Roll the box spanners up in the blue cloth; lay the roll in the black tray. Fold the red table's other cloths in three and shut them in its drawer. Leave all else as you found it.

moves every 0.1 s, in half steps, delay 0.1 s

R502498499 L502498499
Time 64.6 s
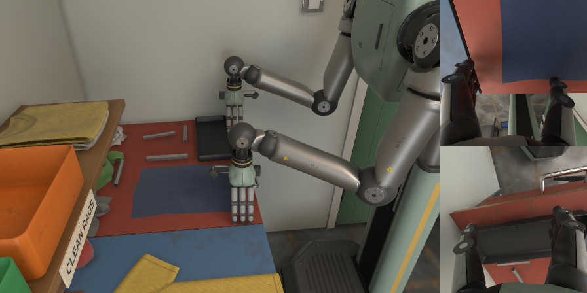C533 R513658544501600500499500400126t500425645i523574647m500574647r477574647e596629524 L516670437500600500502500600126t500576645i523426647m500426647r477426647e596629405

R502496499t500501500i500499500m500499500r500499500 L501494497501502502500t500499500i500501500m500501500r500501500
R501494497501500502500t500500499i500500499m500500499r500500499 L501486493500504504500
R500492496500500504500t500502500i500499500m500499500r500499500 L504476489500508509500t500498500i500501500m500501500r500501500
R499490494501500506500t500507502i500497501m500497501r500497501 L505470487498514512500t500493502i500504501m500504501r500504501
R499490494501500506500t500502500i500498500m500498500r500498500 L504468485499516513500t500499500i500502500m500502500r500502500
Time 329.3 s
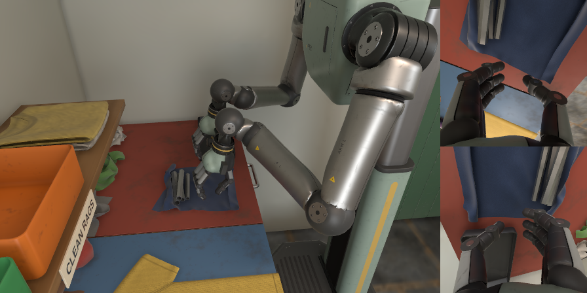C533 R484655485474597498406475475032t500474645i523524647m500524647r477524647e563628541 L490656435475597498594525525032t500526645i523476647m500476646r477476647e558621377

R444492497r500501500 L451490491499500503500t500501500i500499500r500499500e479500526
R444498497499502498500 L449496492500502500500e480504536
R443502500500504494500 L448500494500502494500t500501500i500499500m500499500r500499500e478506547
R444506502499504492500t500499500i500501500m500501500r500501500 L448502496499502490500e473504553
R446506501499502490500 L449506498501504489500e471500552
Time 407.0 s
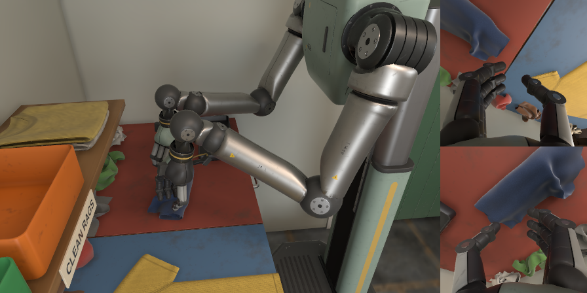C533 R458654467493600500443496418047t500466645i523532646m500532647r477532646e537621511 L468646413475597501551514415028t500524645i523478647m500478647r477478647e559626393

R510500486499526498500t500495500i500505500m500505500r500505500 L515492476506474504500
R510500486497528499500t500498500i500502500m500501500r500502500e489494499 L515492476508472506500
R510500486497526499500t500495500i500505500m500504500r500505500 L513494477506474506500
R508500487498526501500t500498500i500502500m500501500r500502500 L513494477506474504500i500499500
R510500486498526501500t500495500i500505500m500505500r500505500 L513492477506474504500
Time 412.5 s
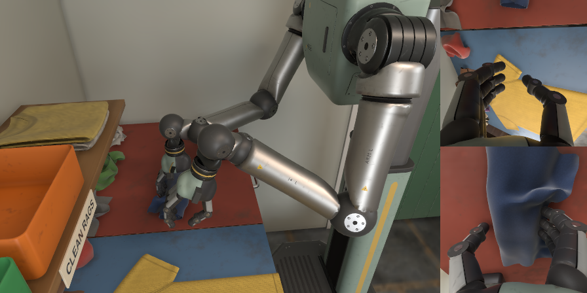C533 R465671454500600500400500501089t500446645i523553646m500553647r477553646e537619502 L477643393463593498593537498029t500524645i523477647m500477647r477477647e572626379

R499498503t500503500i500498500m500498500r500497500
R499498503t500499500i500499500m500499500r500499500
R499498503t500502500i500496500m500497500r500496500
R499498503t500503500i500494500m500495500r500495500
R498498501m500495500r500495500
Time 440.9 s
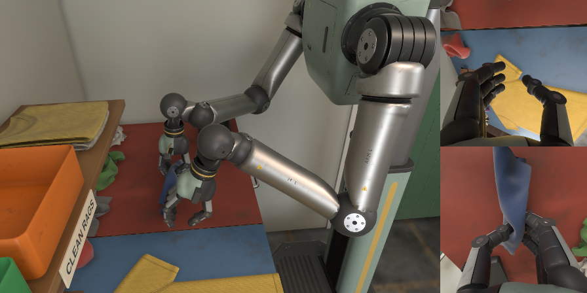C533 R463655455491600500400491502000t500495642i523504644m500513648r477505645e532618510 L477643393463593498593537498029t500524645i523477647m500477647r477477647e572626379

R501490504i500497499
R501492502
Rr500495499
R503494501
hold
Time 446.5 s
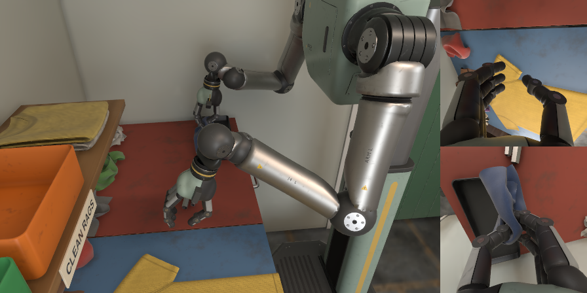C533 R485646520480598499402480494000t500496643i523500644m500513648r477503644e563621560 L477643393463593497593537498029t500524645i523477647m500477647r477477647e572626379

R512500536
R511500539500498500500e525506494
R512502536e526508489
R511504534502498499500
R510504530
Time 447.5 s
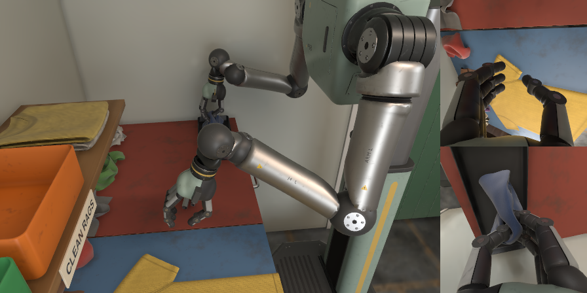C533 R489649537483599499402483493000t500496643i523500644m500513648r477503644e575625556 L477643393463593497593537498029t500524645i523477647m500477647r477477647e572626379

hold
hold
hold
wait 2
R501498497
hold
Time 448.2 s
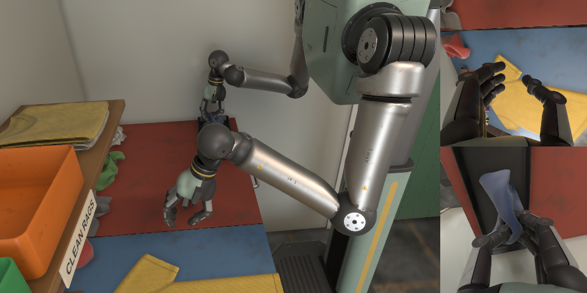C533 R489650538484599499402484492000t500496643i523500644m500513648r477503644e575625555 L477643393463593497593537498029t500524645i523477647m500477647r477477647e572626379

hold
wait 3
L501500502498504501500t500501500i500499500m500499500r500499500
L499502504497510499500
L498506507497516497500t500503500i500498500m500497500r500497500
L496506508494522496500t500501500i500499500m500499500r500499500
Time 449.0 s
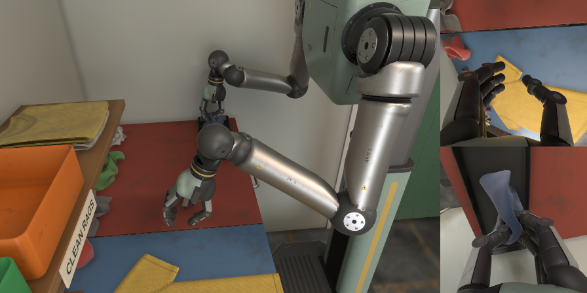C533 R489650538484599499402484492000t500496643i523500644m500513648r477503644e575625555 L477643394463593498593537494030t500525645i523477647m500477647r477477647e572626380

L496506508494524494500t500504500i500497500m500497500r500497500
L497508509494526494500t500501500i500499500m500499500r500499500
L497508511494526494500t500504500i500496500m500496500r500496500
L497508509494526494500t500501500i500499500m500499500r500499500
L497508509494526496500t500504500i500496500m500496500r500496500
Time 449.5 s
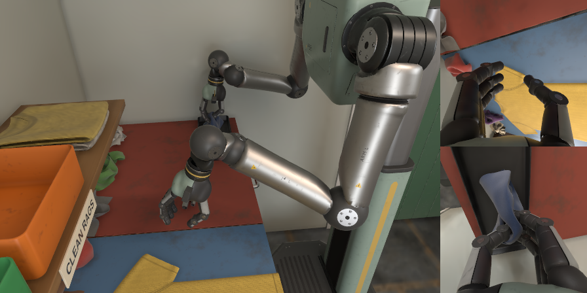C533 R489650538484599499402484492000t500496643i523500644m500513648r477503644e575625555 L476646396468595500591531472036t500528645i523474647m500474647r477474647e570627384

L495508510494526496500t500501500i500499500m500499500r500499500
L495508510494526494500t500504500i500496500m500496500r500496500
L495508510494528494500t500501500i500499500m500499500r500499500e483498506
L497510509494528494500t500504500i500496500m500496500r500496500e485498505
L497508509494526494500t500501500i500499500m500499500r500499500e488500508
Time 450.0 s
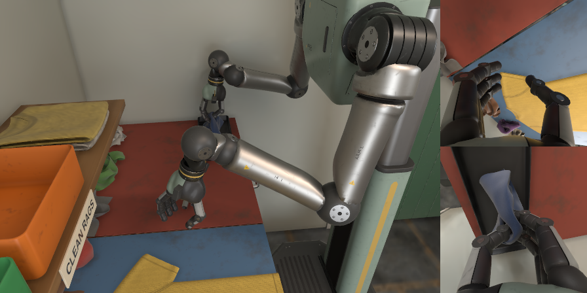C533 R489650538484599499402484492000t500496643i523500644m500513648r477503644e575625555 L474649399475597502581522446043t500531645i523470647m500470647r477470647e566627388

L497508509494526494500t500504500i500496500m500496500r500496500
L495508510494526496500t500501500i500499500m500499500r500500499
L495508510494526496500t500504500i500496500m500496500r500496500
L497508509494526494500t500501500i500499500m500499500r500499500
L497508509494526494500t500504500i500496500m500496500r500496500
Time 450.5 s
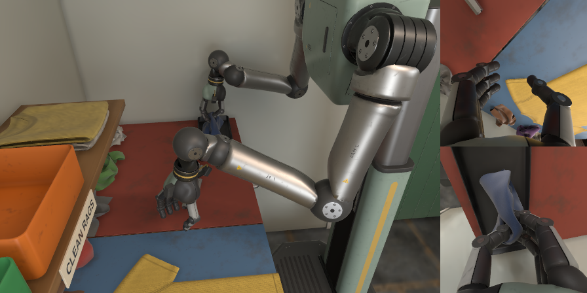C533 R489650538484599499402484492000t500496643i523500644m500513648r477503644e575625555 L473651402480598502568515428049t500534645i523467647m500467647r477468647e563627391

L495508510494526494500t500501500i500499500m500499500r500499500
L495508510494526496500t500505500i500496500m500496500r500496500
L497510511494528496500t500502500i500499500m500499500r500499500
L497512511496528495500t500505500i500496500m500496500r500496500
L497514509496526495500t500501500i500499500m500499500r500499500
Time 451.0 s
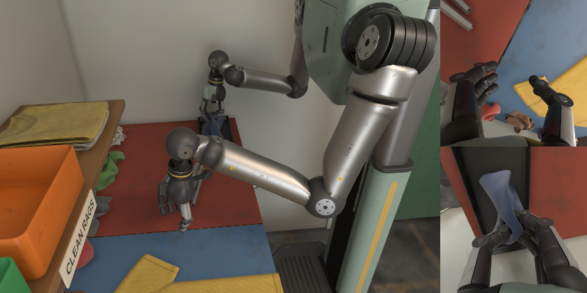C533 R489650538484599499402484492000t500496643i523500644m500513648r477503644e575625555 L471654405486599500548507413056t500537645i523464647m500464647r477464647e560627393

L497514509498526494500t500504500i500496500m500496500r500496500
L499514509498526494500t500501500i500499500m500499500r500499500
L499514509499526496500t500505500i500496500m500496500r500495500
L499514509499528496500t500502500i500499500m500499500r500499500
L499514511498528494500t500505500i500496500m500496500r500496500
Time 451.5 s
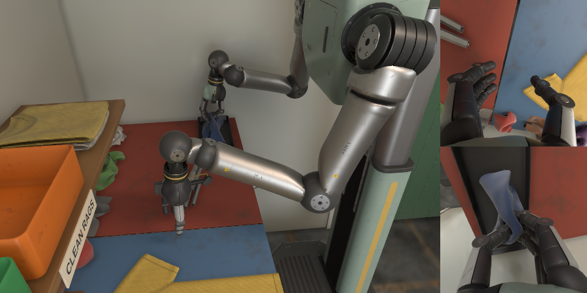C533 R489650538484599499402484492000t500496643i523500644m500513648r477503644e575625555 L470658408491600501525503403062t500540645i523461647m500461647r477461647e559627398

L497516509498526494500t500501500i500499500m500499500r500499500
L497516511498526494500t500504500i500495500m500495500r500496500
L497514511498528494500t500502500i500498500m500498500r500498500
L499516511498528494500t500505500i500495500m500495500r500495500
L500520513499526496500t500507500i500493500m500493500r500493500
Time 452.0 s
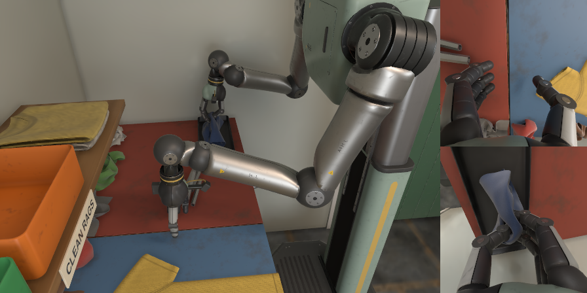C533 R489650538484599499402484492000t500496643i523500644m500513648r477503644e575625555 L469663411498600501499501400070t500544645i523457647m500457647r477457647e556626402

L501524515499516498500t500510500i500491500m500491500r500491500
L503524514
R502498499 L504524513
L503522514500500500500
L503512509
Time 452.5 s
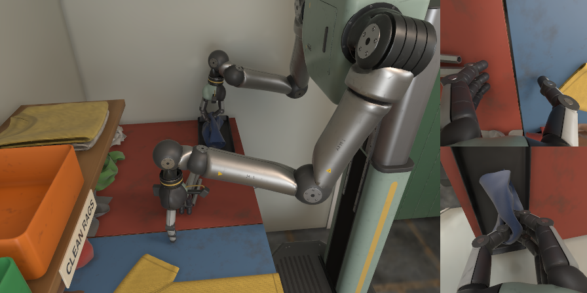C533 R489650538484599499402484492000t500496643i523500644m500513648r477503644e575625555 L469670415500600500487500401089t500554645i523448647m500448647r477448647e556626405

hold
hold
L501498497
hold
hold
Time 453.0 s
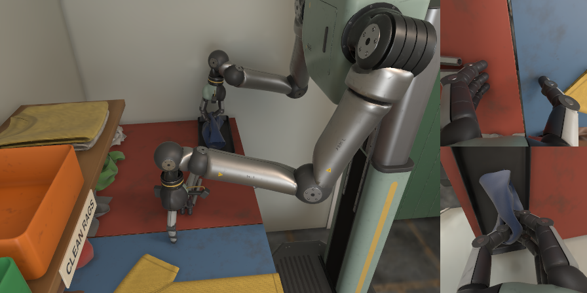C533 R489650538484599499402484492000t500496643i523500644m500513648r477503644e575625555 L469671416500600500487500401089t500555645i523448647m500448647r477448647e556626405

hold
L501498497
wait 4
L501498504
L502498506
L503500508
L503500509
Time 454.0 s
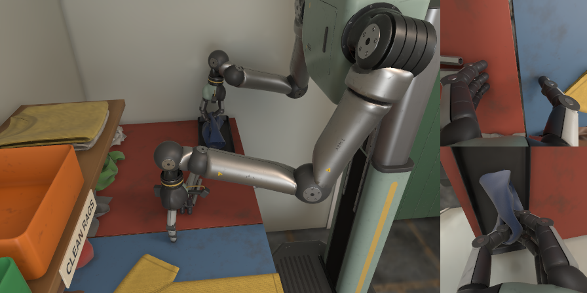C533 R489650538484599499402484492000t500496643i523500644m500513648r477503644e575625555 L469671417500600500487500401089t500555645i523448647m500448647r477448647e556626405

L504498511
L505498509
L505498509
L503498509
L504498511
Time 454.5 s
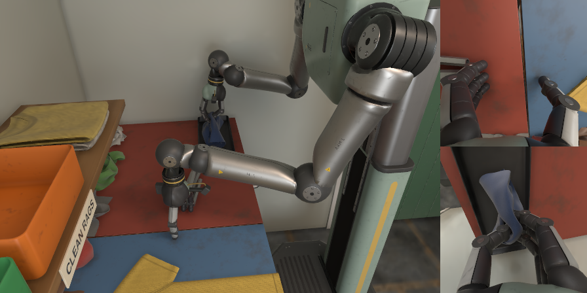C533 R489650538484599499402484492000t500496643i523500644m500513648r477503644e575625555 L470671419500600500487500401089t500555645i523448647m500448647r477448647e557626406

L504500511
L503500509
L503498509
L503498509m500499499
L504498511m500498499
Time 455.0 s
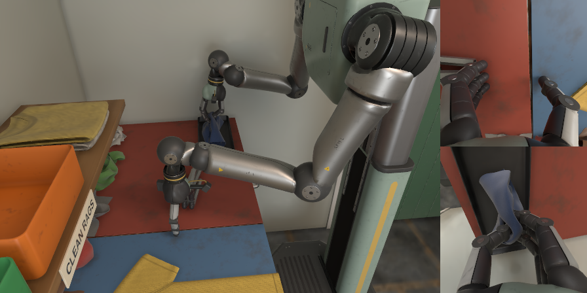C533 R489650538484599499402484492000t500496643i523500644m500513648r477503644e575625555 L470671422500600500487500401089t500555645i523448647m500448647r477448647e556626406

L504498511
L503498509
L503498509
L503500509
L504500511
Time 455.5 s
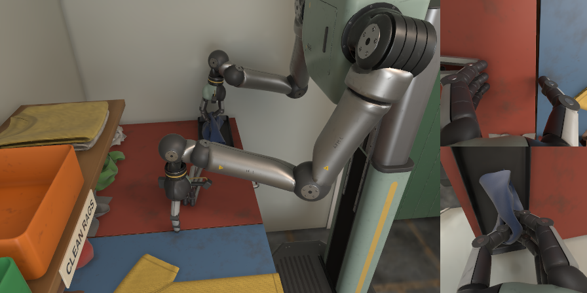C533 R489650538484599499402484492000t500496643i523500644m500513648r477503644e575625555 L470671425500600500487500401090t500555645i523448647m500447646r477448647e556626407

L504498511
L503498509m500498500
L503498509
L504500511
L504500511
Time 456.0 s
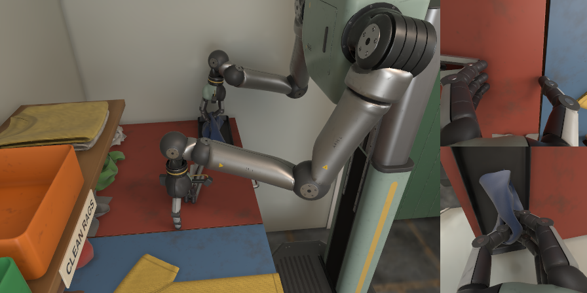C533 R489650538484599499402484492000t500496643i523500644m500513648r477503644e575625555 L471671428500600500487500401090t500555645i523448647m500447646r477448647e556626408

L503498509
L503498509
L503498509
L503498509m500500501
L504498511m500501501
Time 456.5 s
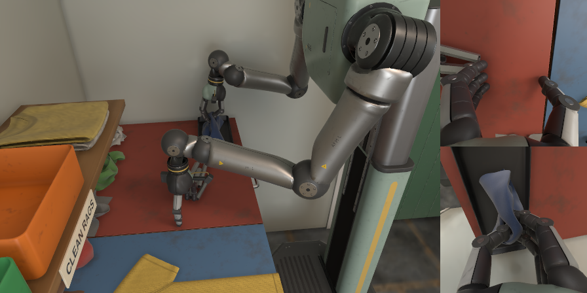C533 R489650538484599499402484492000t500496643i523500644m500513648r477503644e575625555 L471671432500600500487500401091t500555645i523448647m500446647r477448647e556626409

L504500511m500501500
L503500509
L504498507
L504498505
L503500503
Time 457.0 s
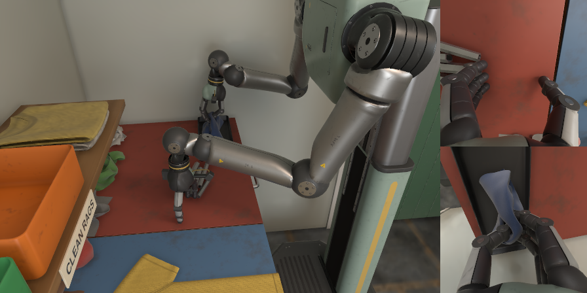C533 R489650538484599499402484492000t500496643i523500644m500513648r477503644e575625555 L472671434500600500487500401089t500555645i523448647m500448647r477448647e556626410

hold
L503498501
L502498499m500499500
hold
Li500498500r500499500
L501496496i500499500
L501490489
